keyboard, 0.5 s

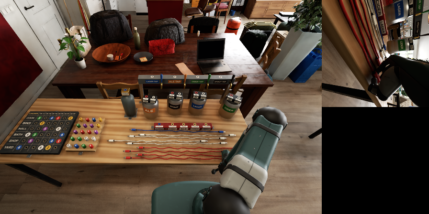R 451 947 353, 56 83 -1, 9 -5 99, 1, tips 18 35 105, 18 60 108, 6 43 70. Base. Camera 949, 0 76 65, 100 0 0

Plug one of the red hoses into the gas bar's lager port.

> r17 s1 x1 thumb -2 -12 10 index -3 10 11 middle 0 0 -5
